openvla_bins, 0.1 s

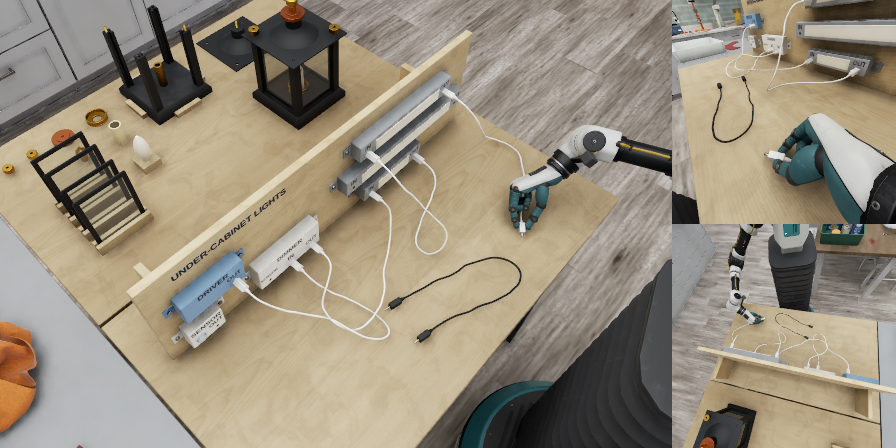R 426 -2 1270, -10 96 25, -99 -13 10, 1, tips 16 36 124, 16 59 125, 7 44 64, -10 41 57, -21 41 52. Base. Camera 1058, 0 -57 -82

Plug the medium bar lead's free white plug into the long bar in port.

127 123 123 128 128 128 1 128 128 128 128 128 128 128 129 127 127 129 128 128 128 128 128 128 128
